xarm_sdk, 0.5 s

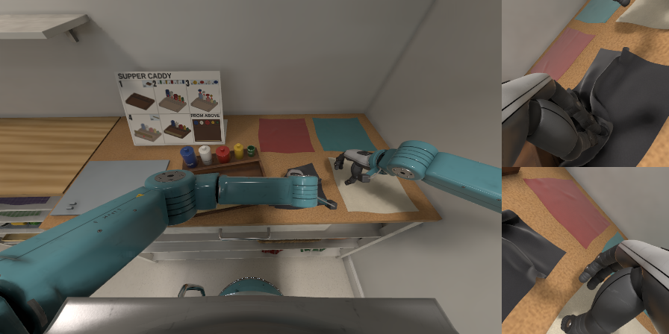R 484 -321 881, 0 1 -100, 99 14 0, 50, tips 14 15 124, 21 79 125, 4 79 125. L 443 -145 829, 2 0 -100, -99 14 -2, 0, tips 11 -38 122, 21 -45 124, 4 -43 123. Base. Head 0 52. Camera 144 1 1356, 62 0 -79, 0 -100 0
right.set_servo_cartesian([484.4, -320.7, 880.6, 179.7, -0.3, 98.2])
right.set_gripper_position(440)
right.move_thumb(14.5, 14.6, 124.3)
right.move_index(21.0, 79.2, 125.4)
right.move_middle(4.3, 79.3, 125.1)
left.set_servo_cartesian([442.6, -144.6, 828.9, -178.9, 0.3, -97.9])
left.set_gripper_position(0)
left.move_thumb(11.2, -37.9, 122.4)
left.move_index(21.1, -45.2, 123.8)
left.move_middle(3.8, -43.2, 123.2)
base.move(0.0, 0.0, 0.0)
head.move(0.1, 52.0)

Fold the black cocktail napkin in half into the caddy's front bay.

right.set_servo_cartesian([488.9, -321.1, 882.1, 179.7, -0.3, 98.1])
right.set_gripper_position(441)
right.move_thumb(14.7, 14.6, 124.3)
right.move_index(21.8, 80.1, 126.0)
right.move_middle(4.3, 78.6, 124.9)
left.set_servo_cartesian([439.8, -161.9, 834.1, -178.8, -0.2, -98.1])
left.move_thumb(20.0, -67.2, 107.5)
left.move_index(17.7, -24.3, 111.5)
left.move_middle(5.5, -34.4, 118.4)
base.move(0.0, -0.1, 0.0)
head.move(0.0, 52.0)
